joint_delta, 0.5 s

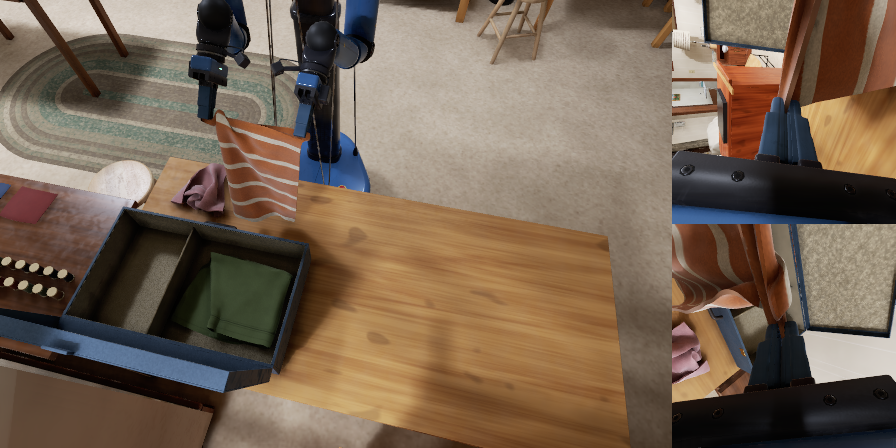R joints -24 14 126 -17 -92 105, 577 -70 460, 77 1 -64, 64 0 77, 5. L joints -8 2 133 -7 -73 95, 577 169 457, 88 -2 -47, -47 0 -88, 3. Torso joints 841. Base. Camera 1170 414 1170, -46 -13 -88, -25 97 -1

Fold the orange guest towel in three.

R501498501492500500495 L501499500492500503497 B500500500
